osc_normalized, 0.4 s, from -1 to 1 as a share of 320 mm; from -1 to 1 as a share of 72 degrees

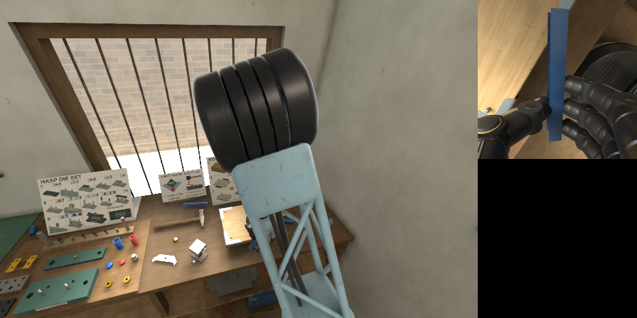R 468 6 138, 1 1 -100, -86 -52 -1, 7, tips 0 -16 175, 30 14 178, 0 14 177, -30 15 177. Base. Head -12 33. Camera 26 184 871, 82 -18 -55, -21 -98 0

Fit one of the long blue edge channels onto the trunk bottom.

[-0.052, -0.004, -0.185, 0.004, 0.000, 0.024, 1.00, 0.000, 0.000, 0.000, 0.000, 0.000, 0.000, 0.000, 0.000, 0.000, 0.000, 0.000, 0.000, 0.000, 0.000, 0.000, 0.000, 0.000]
